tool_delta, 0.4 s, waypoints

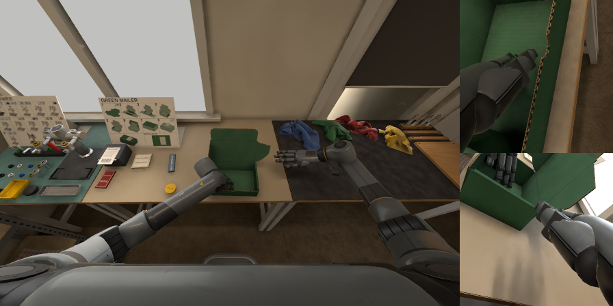R 322 655 420, -17 98 7, -93 -18 32, 29, tips 58 103 74, 33 144 96, 6 153 101, -22 144 97. L -67 711 311, -29 92 -28, -66 -40 -64, 28, tips 58 -103 74, 33 -143 96, 6 -153 102, -22 -144 97. Base. Head 0 52. Camera 1548, 0 79 62, 100 0 0

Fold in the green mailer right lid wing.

R456541523500500501499t500500500i500501499m500500500r500499500 L500500504497501501501t500500500i500499500m500501500r500500499 B500500500 E500500
